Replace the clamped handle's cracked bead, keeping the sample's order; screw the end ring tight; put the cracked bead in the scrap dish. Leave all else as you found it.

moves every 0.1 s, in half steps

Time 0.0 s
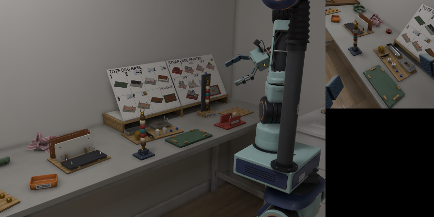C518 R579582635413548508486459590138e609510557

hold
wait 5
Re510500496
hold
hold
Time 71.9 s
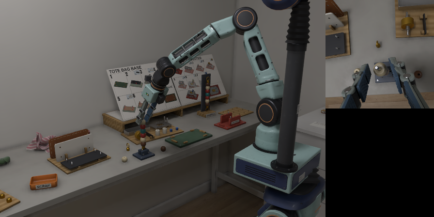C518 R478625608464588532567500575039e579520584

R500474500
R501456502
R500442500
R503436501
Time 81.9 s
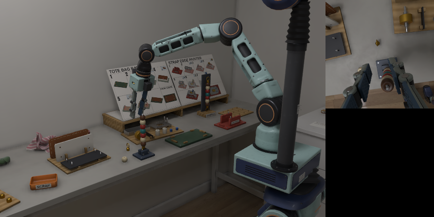C518 R470622615484597516573501568036e568531597

R455584537482518483500
R454584535481516484500
R457582533483516484500
R464578529488512488500
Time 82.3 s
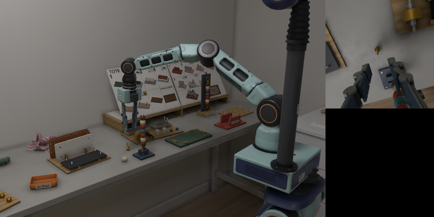C518 R460640623499600503581499558036e548553605

R472568520491508494500
R486552511
R494536506500502500500
R498516501
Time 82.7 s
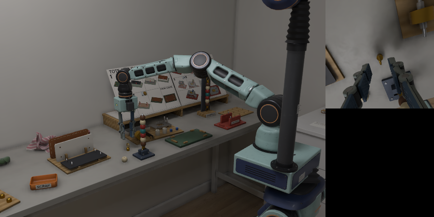C518 R458651625501600500583499556036e541565605

R500504500
hold
hold
R498516501
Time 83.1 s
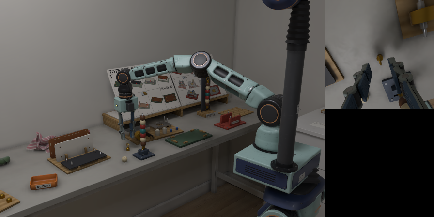C518 R458651625501600500583499556036e541565606

R500532500501502502500
R500540500
R501538502
R501534502
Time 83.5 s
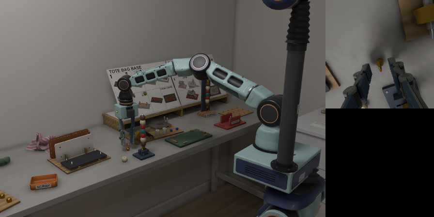C518 R458660625500600500583500555036e541568607

R501524502
R500514500
hold
hold
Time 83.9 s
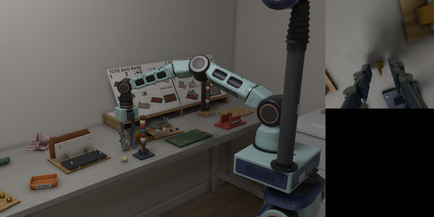C518 R458662625500600501583500555036e541569607

R502498499500500500464
hold
R500500500
hold
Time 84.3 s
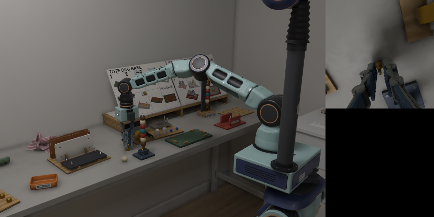C518 R458662625500600501583500555008e541569607

hold
hold
hold
hold
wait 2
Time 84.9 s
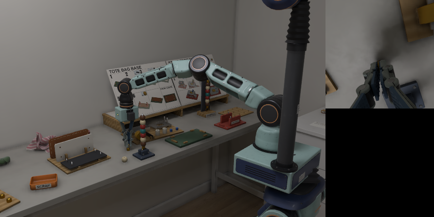C518 R458662625500600500583500555003e541569607

R500478500
R500454500
R500440500
R502436499
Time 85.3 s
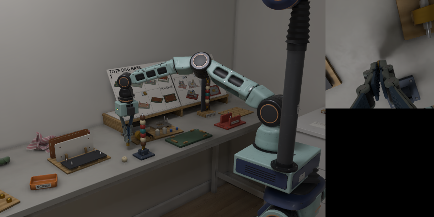C518 R458654625500600501583500555003e542565606

R505426497
R511414491
R525410480e529448494
R538408470e541438494
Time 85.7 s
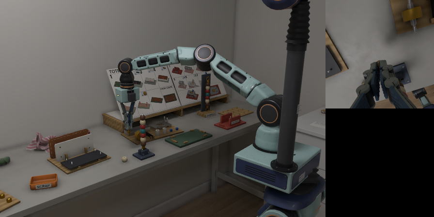C518 R460636623500600501583500555003e546556604

R543402467e547434488
R545402466e546436483
R545406466e544442480
R545408466e540448478
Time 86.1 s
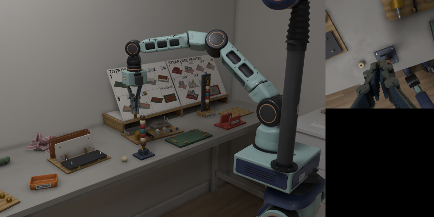C518 R470615615499600501584500555003e557541601

R539418469
R532436476
R521472485
R511504491
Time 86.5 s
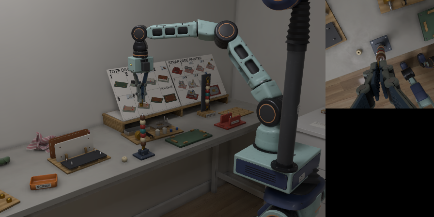C518 R477602610500600501584500555003e564533596

R504512495
hold
hold
hold
R498502501
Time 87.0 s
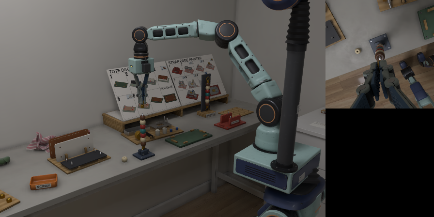C518 R477603609500600500584500555003e564533597

R499506503
R499510503
R499510503
R498510501
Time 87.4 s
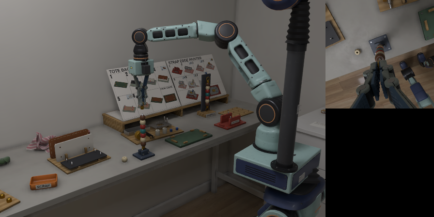C518 R477605610500600500584500555003e564534597

R500510500
R500510500
R500510500
R500510500
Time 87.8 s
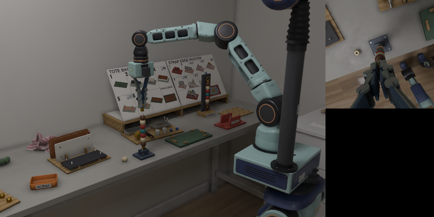C518 R477608609500600500584500555003e564534597

R500510500
R500510500
R500512500
R500512500
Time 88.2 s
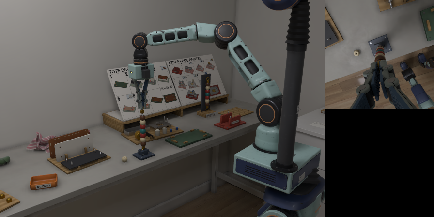C518 R477610609500600500584500555003e564534598

R500510500
R501510502
R501512502
R500510500
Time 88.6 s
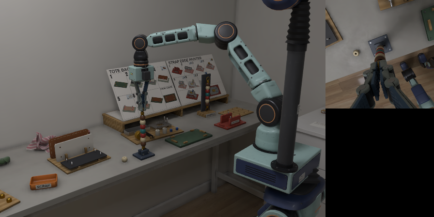C518 R477612609500600500584500555003e564534598

R499510503
R499500503
hold
hold
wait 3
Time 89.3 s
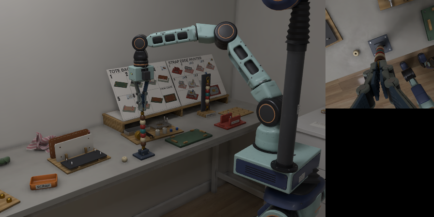C518 R477612609500600500584500555003e564535598

R499500503502524499500
R499500503502552499500
R499502503500578500500
R499502503500598500500
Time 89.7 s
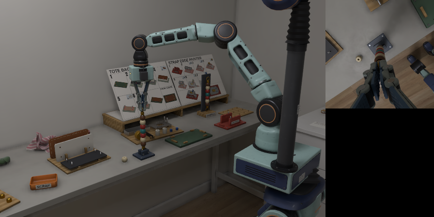C518 R477612609500600500597500523003e563533596

R499502503500606500500
R499502503500608500500
R498502504499606498500
R498502504499608498500
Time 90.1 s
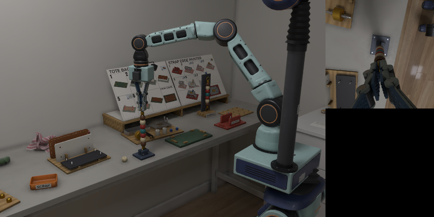C518 R477612609501600500585499447003e562531591

R497502502500608500500
R497502502500608500500
R497502502500606500500
R496502505500608500500
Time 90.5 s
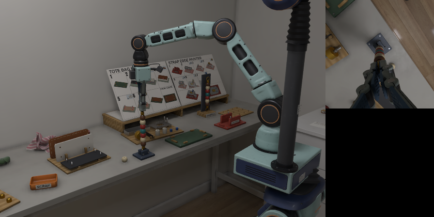C518 R478612609501600500521500402003e561529586

R496502505500608500500
R496502505499608498500e494500490
R496502505499608498500
R496502505499608498500
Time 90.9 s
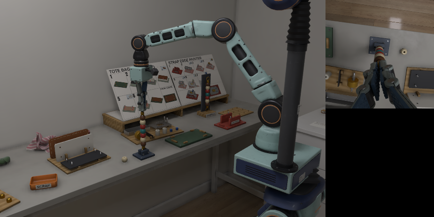C518 R478612609500600499444500417003e560528582

R496502505500608500500
R496502505500608500500
R497502507500608500500
R497502507498608501500
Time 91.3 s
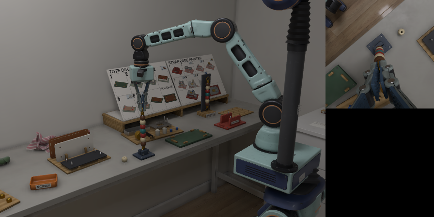C518 R477612609500600500401500483003e558528578

R497502507498608501500
R497502507498608501500
R497502507500610500500
R497502507500608500500
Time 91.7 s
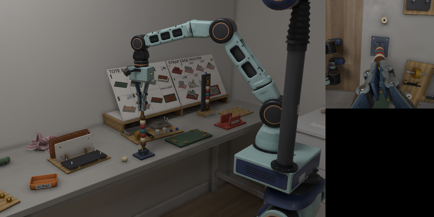C518 R477612609500600500420500559003e557527574

R497502507498608501500
R499504506500608500500
R499504506500608500500
R499504506500606500500
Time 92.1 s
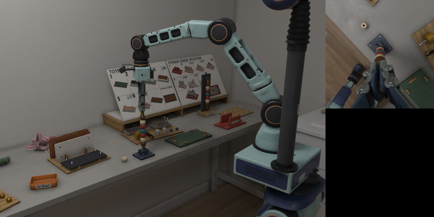C518 R477612609500600500487500599003e555527570

R499504506500588500500
R499504506500566500530
R499502506500536500500
hold
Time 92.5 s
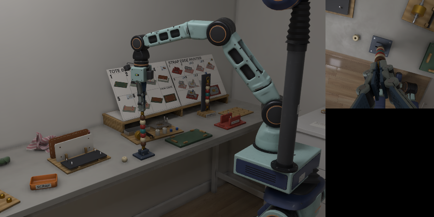C518 R477612609500600500535500594003e554528568

hold
R498502504502502499500
R500502500
R501500497500500500500
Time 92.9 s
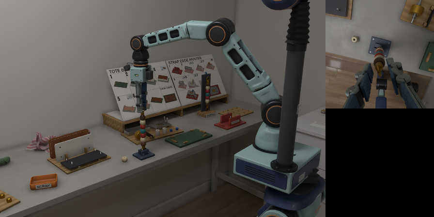C518 R477612610500600501537499593036e553528568

R500500500
hold
hold
hold
R500500500500474500500
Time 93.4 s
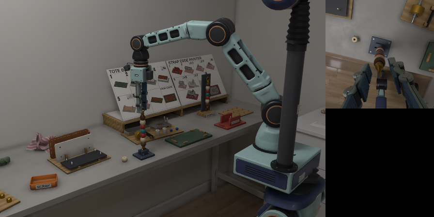C518 R477612610500600501537499593036e553528568

R500500500500446500500
R500500500500420500500
R500500500501400502500
R500500500501392502500
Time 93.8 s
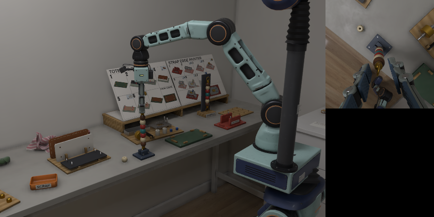C518 R477612610500600500481499598036e555528570

R502500499500390500500
R500500500500390500500
R500500500501392502500
R500500500501390502500
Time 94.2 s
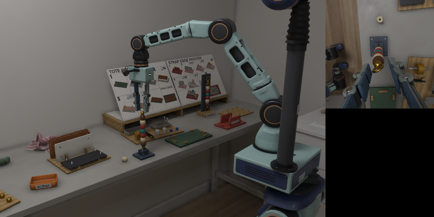C518 R477612609499600500415500553036e557527574

R500500500500390500500
R500500500500390500500
R500500500500392500500
R500500500501392502500
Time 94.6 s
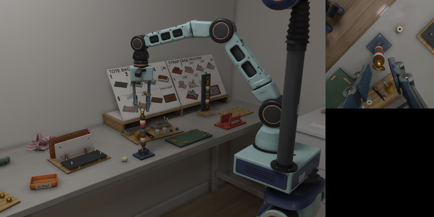C518 R477612609500600499404500473036e558528578

R500500500501390502500
R500500500500390500500
R500500500502390499500
R500500500500392500500
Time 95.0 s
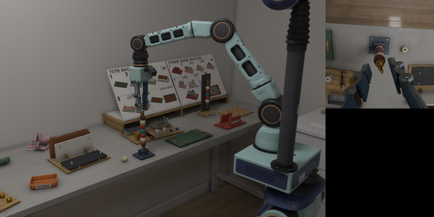C518 R477612610501600500455500410036e559529582

R502500499500392500500
R501500502501390502500
R500500500501390502500
R500500500500390500500e507508526
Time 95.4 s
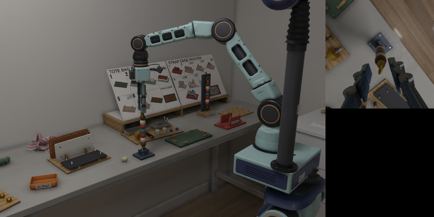C518 R477612610501600500536500407036e560529586

R500500500500390500500
R500500500501390502500
R500500500501392502500
R500500500500390500500
